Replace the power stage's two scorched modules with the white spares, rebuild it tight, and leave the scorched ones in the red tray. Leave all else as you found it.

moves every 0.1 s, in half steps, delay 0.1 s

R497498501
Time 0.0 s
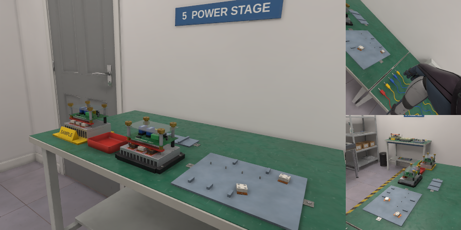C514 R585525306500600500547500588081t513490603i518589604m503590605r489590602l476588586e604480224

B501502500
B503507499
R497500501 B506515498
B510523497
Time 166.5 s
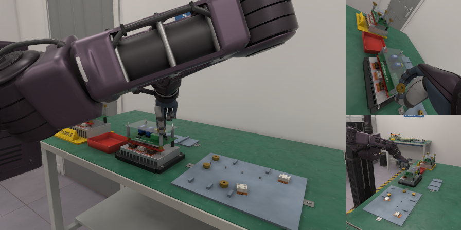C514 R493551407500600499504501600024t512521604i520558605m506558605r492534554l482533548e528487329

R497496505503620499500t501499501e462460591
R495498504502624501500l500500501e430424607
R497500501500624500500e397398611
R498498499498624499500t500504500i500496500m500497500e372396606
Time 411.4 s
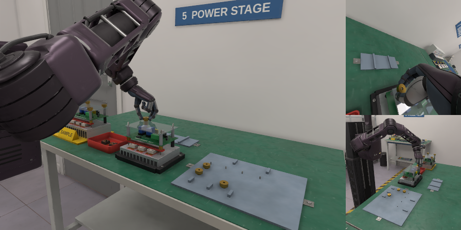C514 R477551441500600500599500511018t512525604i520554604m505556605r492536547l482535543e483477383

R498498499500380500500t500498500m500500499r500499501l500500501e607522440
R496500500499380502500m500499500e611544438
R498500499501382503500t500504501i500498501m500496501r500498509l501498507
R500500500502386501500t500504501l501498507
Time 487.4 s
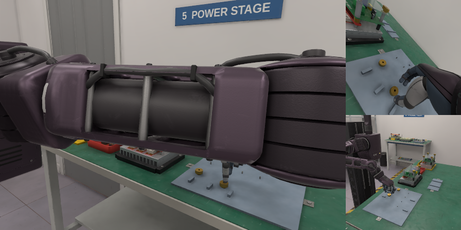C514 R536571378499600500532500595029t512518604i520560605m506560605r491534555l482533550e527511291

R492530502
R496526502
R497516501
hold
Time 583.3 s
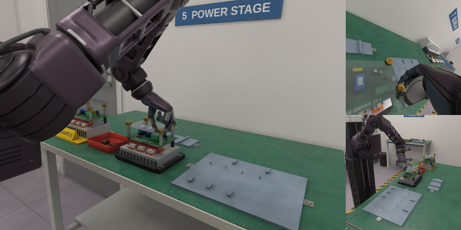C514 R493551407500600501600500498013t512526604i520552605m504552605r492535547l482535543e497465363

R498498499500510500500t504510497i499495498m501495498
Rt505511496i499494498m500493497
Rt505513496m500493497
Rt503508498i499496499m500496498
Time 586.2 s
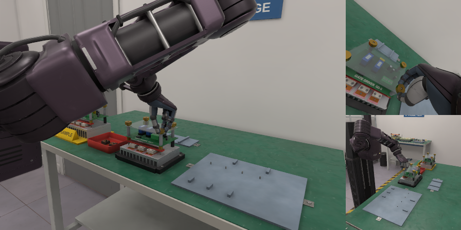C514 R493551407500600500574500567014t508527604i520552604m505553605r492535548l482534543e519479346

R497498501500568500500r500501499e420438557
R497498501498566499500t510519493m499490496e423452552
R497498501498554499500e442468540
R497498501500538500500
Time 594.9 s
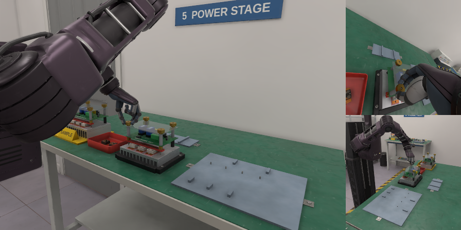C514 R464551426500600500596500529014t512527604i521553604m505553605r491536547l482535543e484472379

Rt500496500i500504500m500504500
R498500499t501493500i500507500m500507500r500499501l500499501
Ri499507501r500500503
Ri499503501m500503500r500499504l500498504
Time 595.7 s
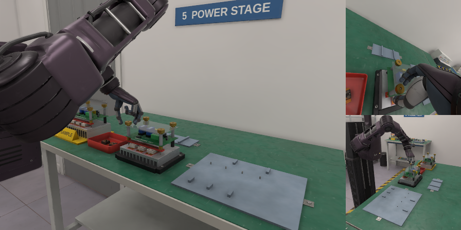C514 R464550426500600500596500529039t513514605i520565606m505565606r492534553l482533548e484472379

R504448477500478500500r500500502e494438452
R508442456500462500500i500510498l500500501e500420426
R513438435500448500500e526424401
R515436423500438500500
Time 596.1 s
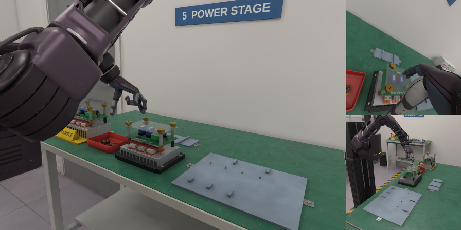C514 R465541422500600500591500541081t513491604i520587605m505589606r492534555l482533550e484462370

R518434415500430500500
R518436415500428500500
R517440420500430500500
R515444428498438499500
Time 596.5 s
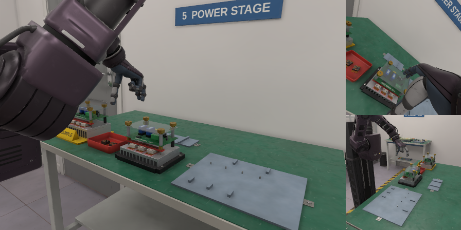C514 R469529406500600501564500577081t513490603i520589604m505589606r492534555l482533550e497454346

R512452440498450499500
R508460451498462499500
R506470462498472499500
R505478473498480499500
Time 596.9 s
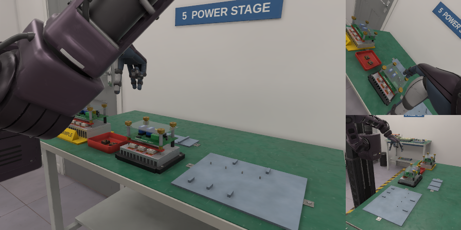C514 R472519394500600501533499595081t513490603i520589604m505589606r492534555l482533550e510459324

hold
R499496497
hold
hold
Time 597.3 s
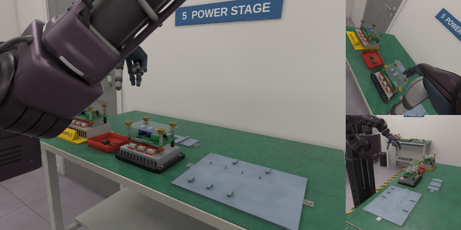C514 R473516390500600500524500597081t513490603i520589604m505589606r492534555l482533550e513462318

hold
hold
R499500502
hold
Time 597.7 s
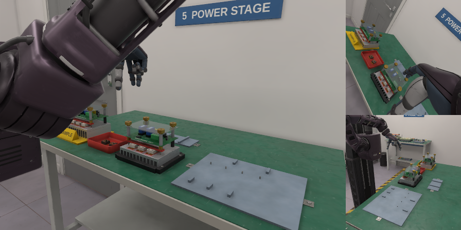C514 R473516390500600500524500597081t513490603i520589604m505589606r492534555l482533550e513462318

hold
hold
hold
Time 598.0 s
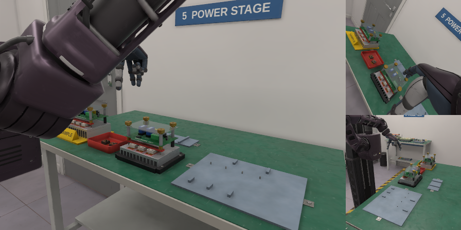C514 R473516390500600500524500597081t513490603i520589604m505589606r492534555l482533550e513462318

hold
hold
hold
hold
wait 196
done
